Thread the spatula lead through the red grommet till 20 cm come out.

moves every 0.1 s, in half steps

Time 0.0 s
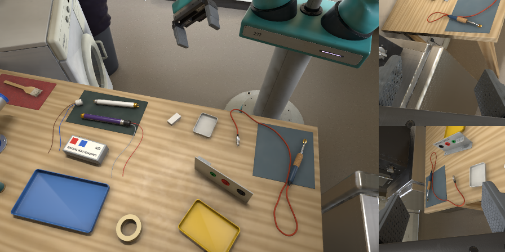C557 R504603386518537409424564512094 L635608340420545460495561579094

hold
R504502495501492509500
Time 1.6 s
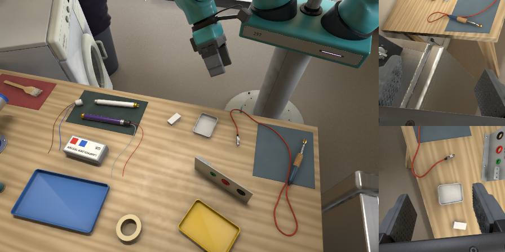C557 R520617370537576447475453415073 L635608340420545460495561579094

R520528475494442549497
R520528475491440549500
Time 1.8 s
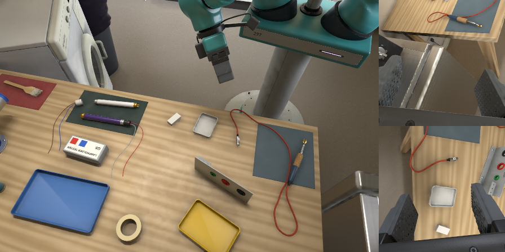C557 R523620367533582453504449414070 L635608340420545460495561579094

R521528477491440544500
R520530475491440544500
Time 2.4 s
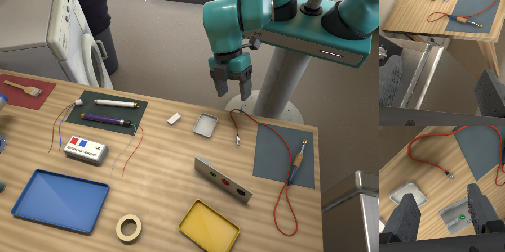C557 R529630358522590462579461453062 L635608340420545460495561579094

R520534473490434535500
R520532475490440533500
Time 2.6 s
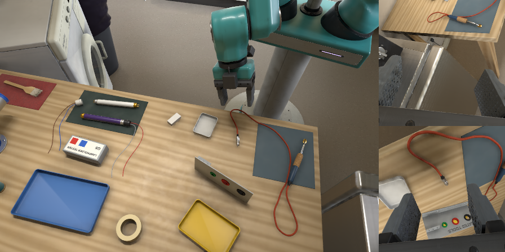C557 R532634355519591464593471476062 L635608340420545460495561579094

R516524480492454524500
R508514487494472513500
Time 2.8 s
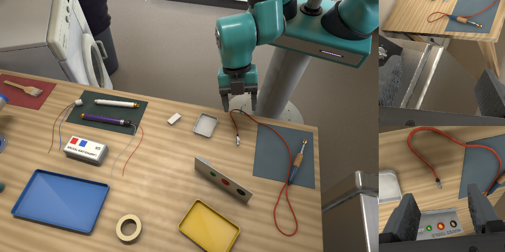C557 R533636353517592464597478492062 L635608340420545460495561579094

R504504495496490505497
R500502500498498501497
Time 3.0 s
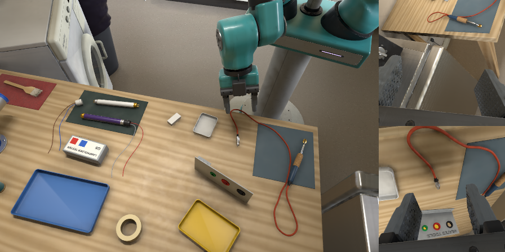C557 R534637353517592464598480494059 L635608340420545460495561579094

hold
hold
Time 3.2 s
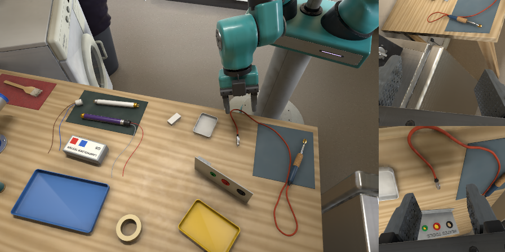C557 R533637353517592464598479495059 L635608340420545460495561579094

hold
R500516488516500506486
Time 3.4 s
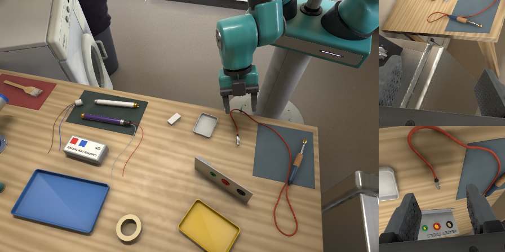C557 R533637353517592465598480494055 L635608340420545460495561579094

R502534477529500512472
R501544476531500515500
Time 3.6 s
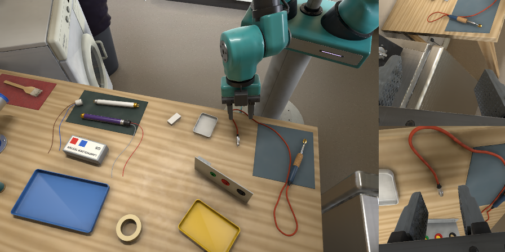C557 R534642350512597477599486492037 L635608340420545460495561579094

R500546481531500515485
R501552483533500514500
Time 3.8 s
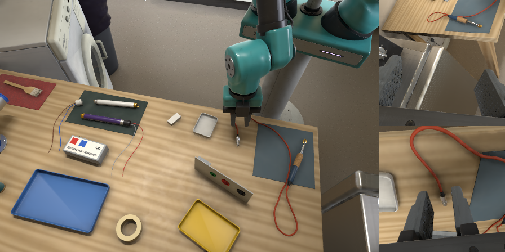C557 R533647348506599489599493491026 L635608340420545460495561579094

R501552487531500515500
R500532493518500510500
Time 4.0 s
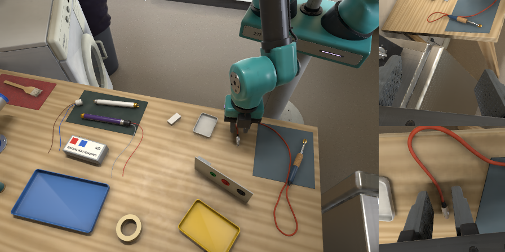C557 R534652347501600499600499491026 L635608340420545460495561579094

hold
R498500501
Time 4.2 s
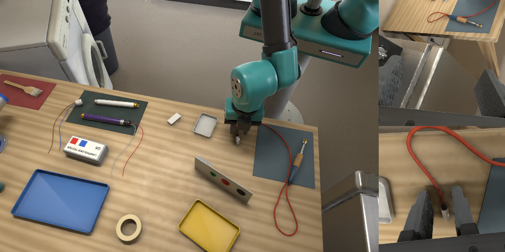C557 R533653347500600500600500490026 L635608340420545460495561579094

hold
R500502500
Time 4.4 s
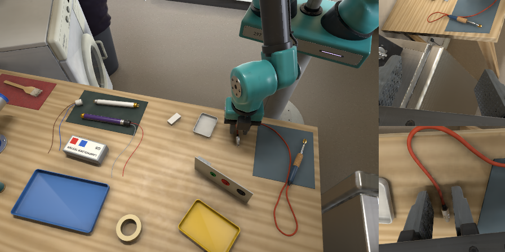C557 R533653347500600500600500490026 L635608340420545460495561579094

R500510500
R499520503
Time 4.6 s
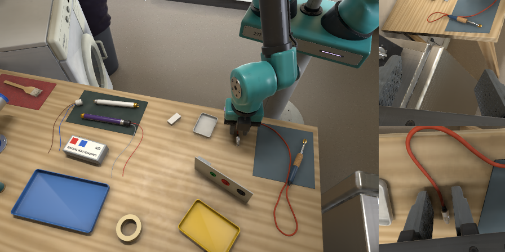C557 R533654347500600500600500490026 L635608340420545460495561579094

R499522503
R500516500
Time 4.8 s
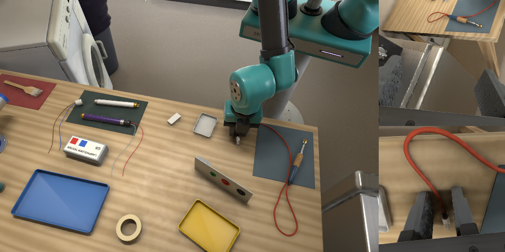C557 R533656347500600500600500490026 L635608340420545460495561579094

hold
R500508500500500500474
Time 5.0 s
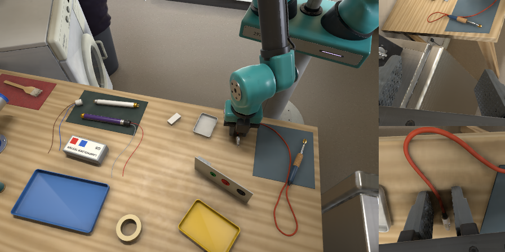C557 R533656347500600500600500490026 L635608340420545460495561579094

hold
hold
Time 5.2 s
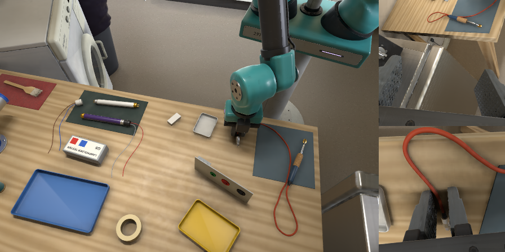C557 R533656347500600500600500490013 L636608340420545460495561579094

hold
R499508498
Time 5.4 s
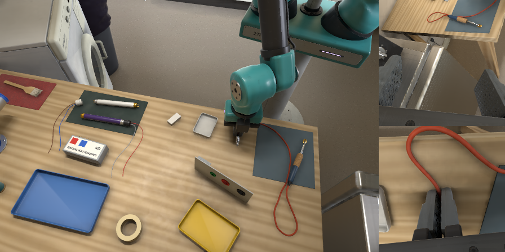C557 R533656347500600500600500490004 L635608340420545460495561579094

hold
hold
hold
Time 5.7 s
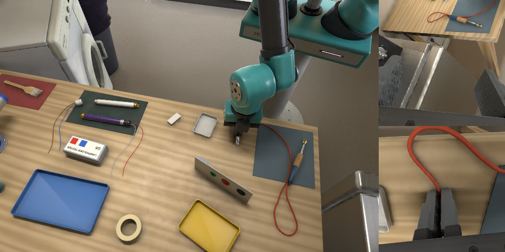C557 R533656347500600500600500490004 L635608340420545460495561579094

R499490491500508500500
R499472479500516500500
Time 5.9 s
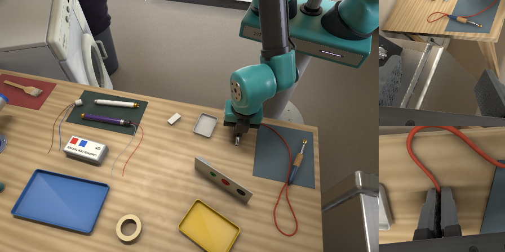C557 R533654346500600500599500486004 L635608340420545460495561579094

R499464465500522500500
R499468451500526500500
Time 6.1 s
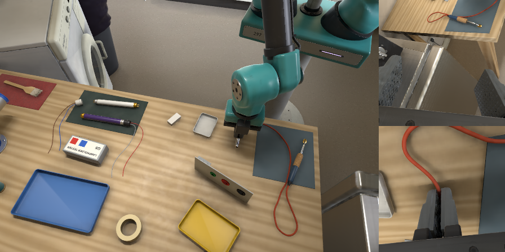C557 R533650341500600500597500477004 L635608340420545460495561579094

R499476436500530500500
R498482427500530500500
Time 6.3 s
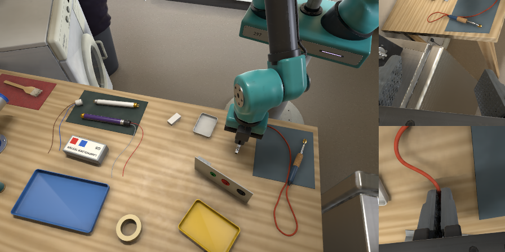C557 R533648334500600500594500466004 L635608340420545460495561579094

R496486424500532500500
R493488431500532500500
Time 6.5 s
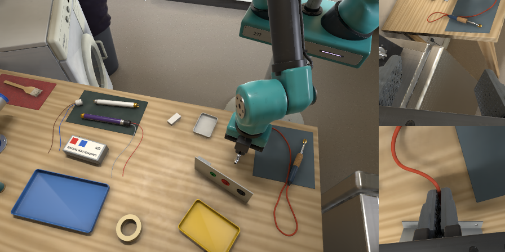C557 R533647328500600500591500458004 L635608340420545460495561579094

R490494447500528500500
R487498468500522500500
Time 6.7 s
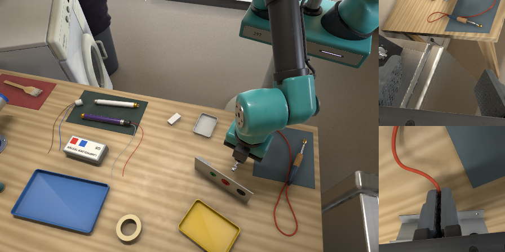C557 R531646321500600501584500446004 L635608340420545460495561579094

R489500483498512501500
R497500495498504501500
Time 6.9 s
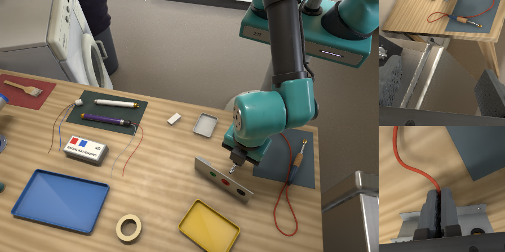C557 R531646320500600500582500443004 L635608340420545460495561579094

hold
hold
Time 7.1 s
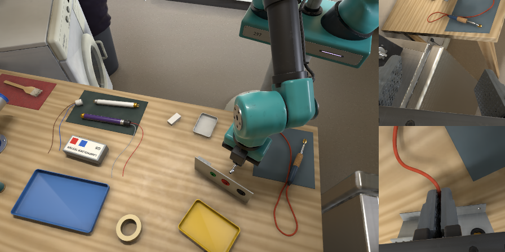C557 R531646320500600500582500443004 L635608340420545460495561579094

R492500491
R485500481
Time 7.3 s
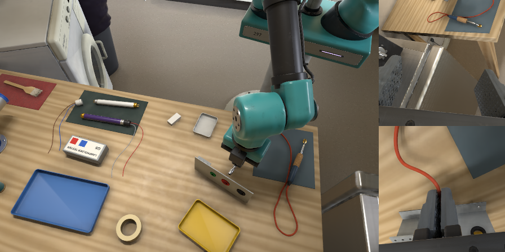C557 R529646318500600500582500443004 L635608340420545460495561579094

R484500479
R487498484
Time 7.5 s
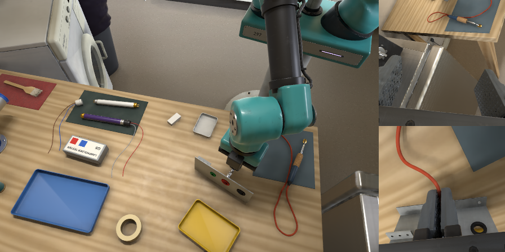C557 R528646317500600500582500443004 L635608340420545460495561579094

R490500485
R489502483
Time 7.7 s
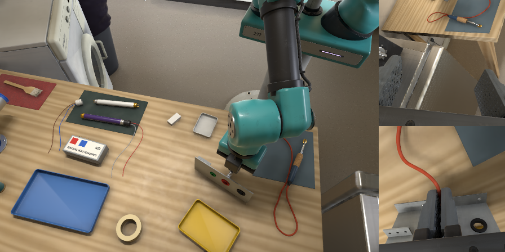C557 R527646314500600500582500443004 L635608340420545460495561579094

R485502481
R484500479
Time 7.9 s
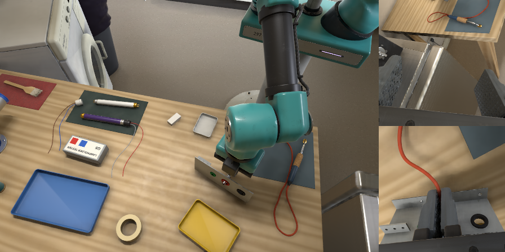C557 R525646312500600500582500443004 L635608340420545460495561579094

R486502478
R487502480
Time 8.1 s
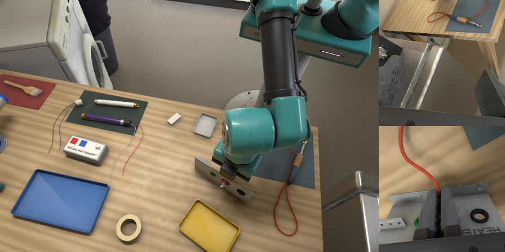C557 R524646310500600500582500443004 L635608340420545460495561579094

R491504487
R496502493500500500514
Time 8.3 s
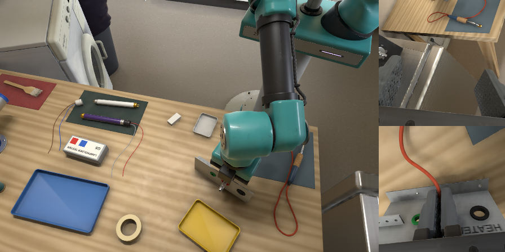C557 R523646309500600500582500443004 L635608340420545460495561579094

R496502498
hold
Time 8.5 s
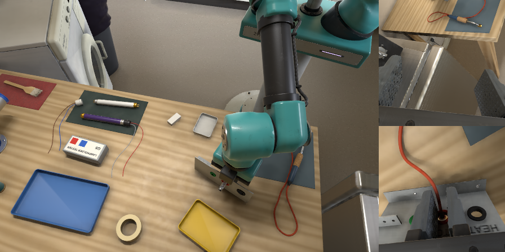C557 R524646308500600500583500444016 L636608340420545460494561579094

R493502500
L500500500
hold
L500500500
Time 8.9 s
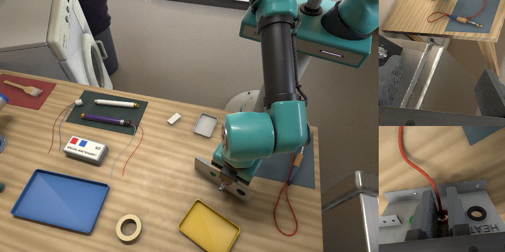C557 R524646308500600500582500443016 L636608340420545460495561579094

hold
R491502501
R491498501498500501510
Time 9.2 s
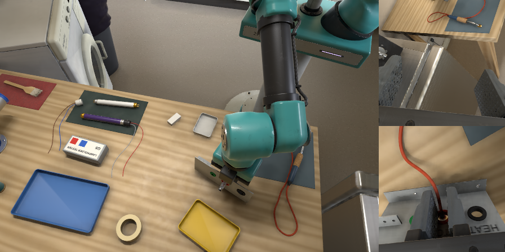C557 R524646308500600500583500444016 L636608340420545460495561579094

R494478502495500503500
R495454503491502508516
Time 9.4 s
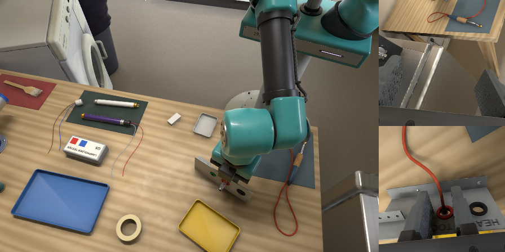C557 R523643309499600497582500443030 L635608340420545460495561579094

R499440503484502513500
R499446498479500516505 L500500500
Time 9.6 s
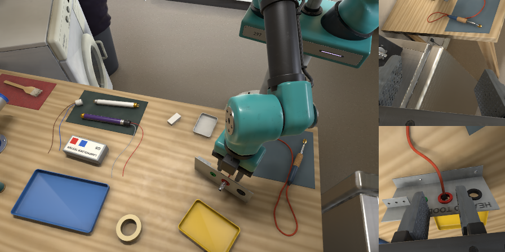C557 R523637309493599491582500443039 L635608340420545460495561579094

R489458483475500516500
R479476468476500515500
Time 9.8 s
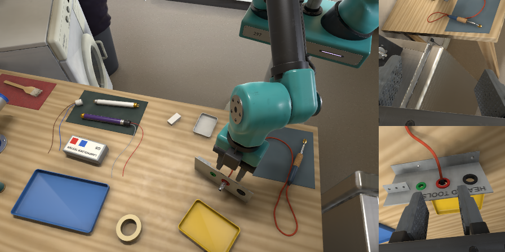C557 R521633306487597481582500443039 L635608340420545460495561579094

R471492459485500510500
R470506457
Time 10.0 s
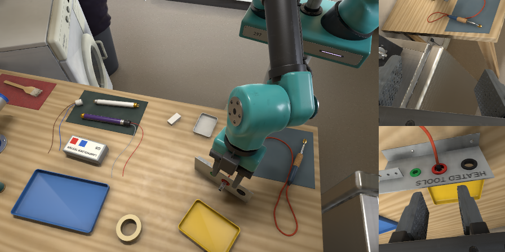C557 R518632302485596477582500443039 L635608340420545460495561579094

R478528469
R486546483
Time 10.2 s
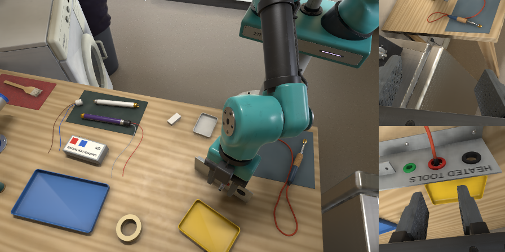C557 R516636299485596477582500443039 L635608340420545460495561579094

R493552493
R497546495500500500492
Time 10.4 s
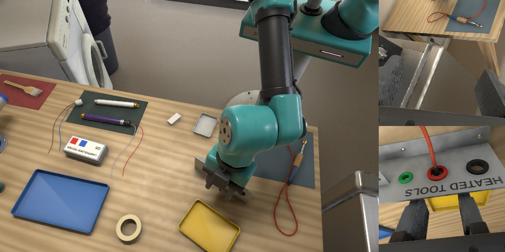C557 R515640298485596478582500443039 L635608340420545460495561579094

R498532497
R499520498
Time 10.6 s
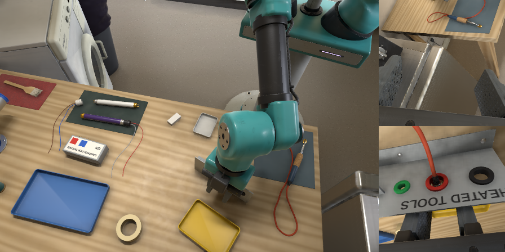C557 R515645298485596478582500443031 L635608340420545460495561579094

R499510498
hold
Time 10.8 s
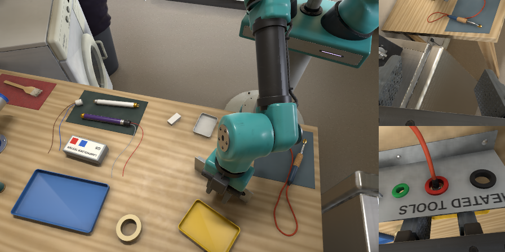C557 R515645297485596478582500443031 L635608340420545460495561579094

hold
R500498500498500501468
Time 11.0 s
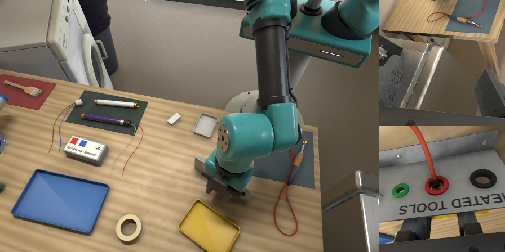C557 R515645298485596478582500443031 L635608340420545460495561579094

hold
hold
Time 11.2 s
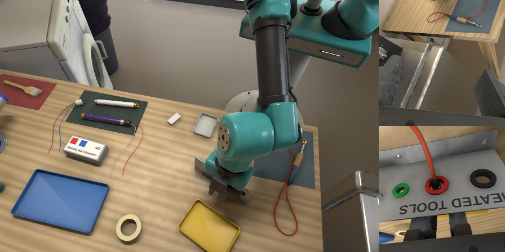C557 R515645298484596477582500443013 L635608340420545460495561579094

R500500500
hold
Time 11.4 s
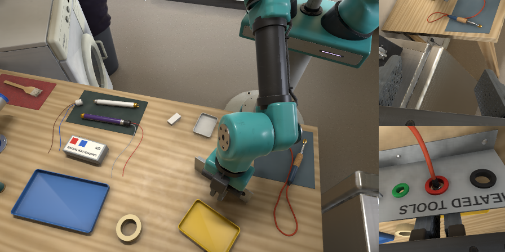C557 R515645298484596477582500443009 L635608340420545460495561579094

hold
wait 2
R489496486
